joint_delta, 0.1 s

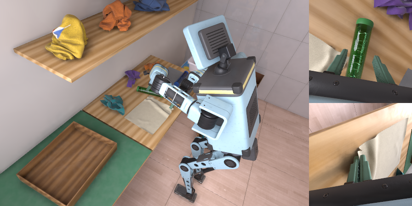R joints 68 47 -77 126 -131 48 79, 367 -50 25, 17 63 -75, -1 77 64, 2. L joints 117 -11 -114 59 80 -63 94, 601 -94 78, 36 0 -93, 29 -95 11, 57. Torso joints 397. Base. Camera -8 1037 1149, 31 -65 -69, -85 -52 10

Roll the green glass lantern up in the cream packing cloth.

R500500500500500500500498 L475494499469492516487500 B500500500
